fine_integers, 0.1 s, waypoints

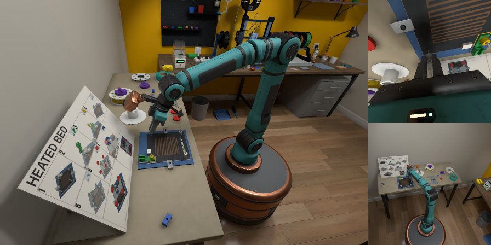R 630 326 51, 37 13 -92, -34 94 0, 14. Camera 424 906 563, 8 -79 -61, -99 -14 6
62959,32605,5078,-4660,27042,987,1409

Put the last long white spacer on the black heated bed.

62970,32580,4109,-4600,27049,936,868
